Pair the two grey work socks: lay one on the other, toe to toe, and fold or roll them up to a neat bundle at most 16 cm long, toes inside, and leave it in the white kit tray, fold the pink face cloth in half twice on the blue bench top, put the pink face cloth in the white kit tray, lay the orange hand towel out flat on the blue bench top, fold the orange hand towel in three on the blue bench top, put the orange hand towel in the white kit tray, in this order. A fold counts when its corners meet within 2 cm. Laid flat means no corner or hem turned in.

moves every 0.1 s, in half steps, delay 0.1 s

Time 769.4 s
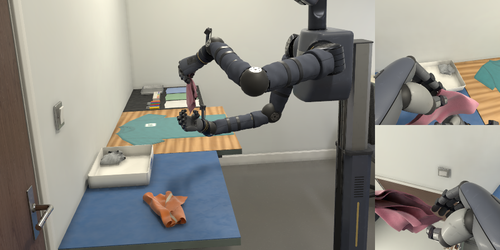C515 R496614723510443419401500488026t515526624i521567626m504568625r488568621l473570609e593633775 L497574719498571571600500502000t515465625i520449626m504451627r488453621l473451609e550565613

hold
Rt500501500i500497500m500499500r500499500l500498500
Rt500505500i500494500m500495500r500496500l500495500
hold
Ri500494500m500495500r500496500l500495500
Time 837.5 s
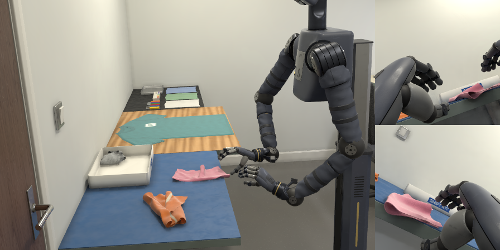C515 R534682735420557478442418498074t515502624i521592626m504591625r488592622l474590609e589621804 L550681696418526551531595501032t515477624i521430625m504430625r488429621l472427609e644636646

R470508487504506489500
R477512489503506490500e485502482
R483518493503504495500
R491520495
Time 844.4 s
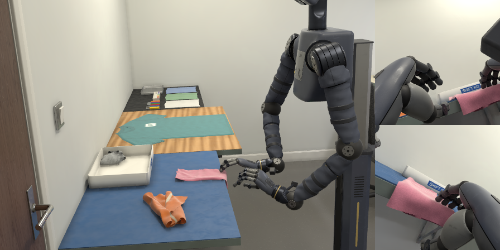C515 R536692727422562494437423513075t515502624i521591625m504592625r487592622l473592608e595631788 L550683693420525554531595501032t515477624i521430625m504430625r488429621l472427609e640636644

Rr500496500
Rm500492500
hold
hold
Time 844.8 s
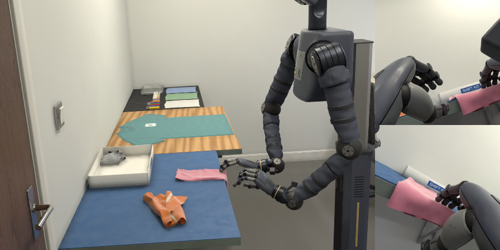C515 R536692727422562495437423513075t515502624i521591625m504592625r488592622l473592608e595631788 L550683693420525554531595501032t515477624i521430625m504430625r488429621l472427609e640636644

R498504499
R493504500
R488506500
R486506501
R484506500500502496500m499494500
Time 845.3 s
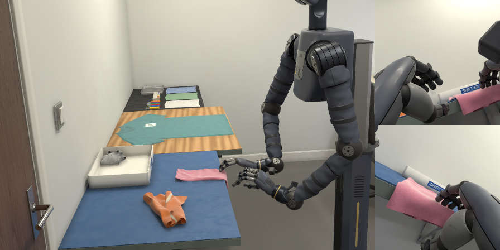C515 R535692727422562495438423513074t515502624i521591625m504590625r488591622l473592608e594631788 L550683693420525554531595501032t515477624i521430625m504430625r488429621l472427609e640636644

R484508500
R488508500
Rr500499500
Rm500495501
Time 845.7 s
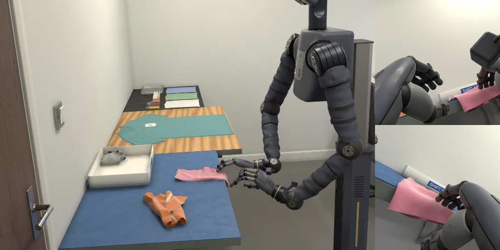C515 R532692727422563496437423513074t515502624i521591625m503590625r488591622l473592608e594631787 L550683693420525554531595501032t515477624i521430625m504430625r488429621l472427609e640636644

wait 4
Rm501494500r499499500
R499500502500498500500t500506500i500494500m501498500r500494500l500495501
R500500504496492502500i500490500m500499500
R503500506495486504500t500506500i500495500m500501500l500496500
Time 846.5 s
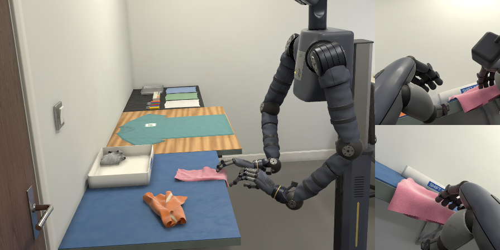C515 R532692727422562493438422512068t515506624i521587625m504590625r487589621l473586610e593630788 L550683693420525554531595501032t515477624i521430625m504430625r488429621l472427609e640637644

R507498511495480509500t500505500i500495500m500501500r500495500l499500499
R506496513495476513500t500502500i500499500m500499500r500494500l499501499
R501496514494474518500t500506500i500497500m500497500l499501498
R499500513494474522500t500503500i500498500m500495500l499504498
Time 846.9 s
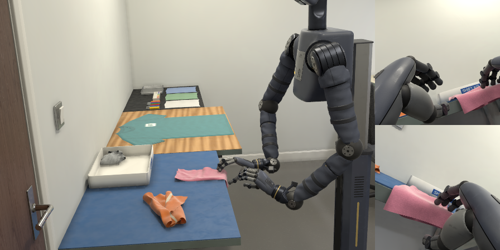C515 R533691729418553477445417505061t515510624i521583625m504590625r488583621l473583611e592628793 L550683693420525554531595501032t515477624i521430625m504430625r488429621l472427609e640636644

R498502515494476522500t500502500m500495500
R499500513494478522500m500495500r500499500l499501499
R496500511495482525500m500495500
R493500508497486526500t500505500i500497500m500499500r500496500l500495500
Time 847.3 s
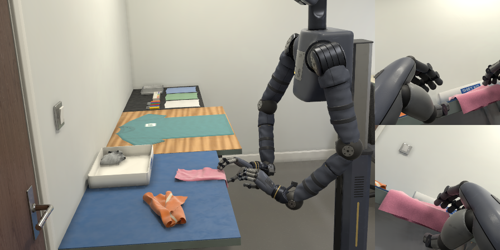C515 R532690731415537462460408500055t515512624i521582625m504584625r488582621l472584609e591629790 L550683693420525554531595501032t515477624i521430625m504430625r488429621l472427609e640636644

R494500506497490521500t500499500i500499500m500498500r500499500l500498500
R496500502498494515500t500499500l500501500
Ri500501500m500498500r500502500l500502500
R500500500i500501500
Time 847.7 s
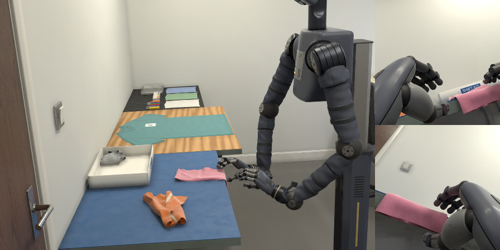C515 R531690732414526456471404500054t515513624i521580625m504582625r488581621l472584609e592631783 L550683693420525554531595501032t515477624i521430625m504430625r488429621l472427609e640636644

hold
hold
R493496500
R489492498
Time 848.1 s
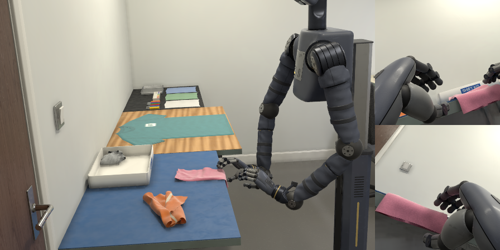C515 R531690732414526457471404500054t515512624i521581625m504581625r488582621l472584609e592631784 L550683693420525554531595501032t515477624i521430625m504430625r488429621l472427609e640636644

R494490499
R500486500500502500500
R506484501
R512484500
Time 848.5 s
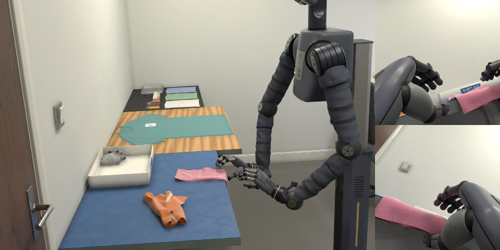C515 R530687732413526458471404500054t515512624i521581625m504581625r488582621l472584609e591629788 L550683693420525554531595501032t515477624i521430625m504430625r488429621l472427609e640636644

R514484499
R512484500
R509484501
R508484502
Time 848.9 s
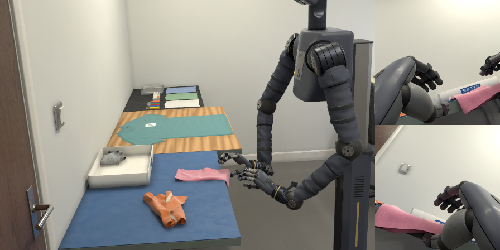C515 R533683732413526458471404500054t515512624i521581625m504581625r488582621l472584609e590628792 L550683693420525554531595501032t515477624i521430625m504430625r488429621l472427609e640636644

R507482500
R503482499
R500490500
R500496500
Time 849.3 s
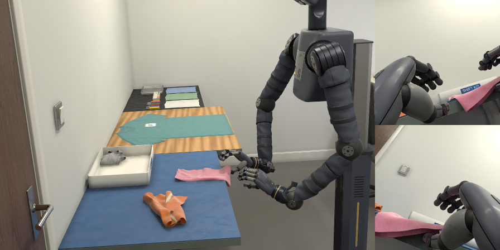C515 R534680732413526458471404500054t515512624i521581625m504581625r488582621l472584609e590626795 L550683693420525554531595501032t515477624i521430625m504430625r488429621l472427609e640636644

hold
hold
R502504501t500502500i500498500m500498500r500498500l500498500
R502506501t500505500i500495500m500495500r500495500l500495500
R503506499m500495500l500495500
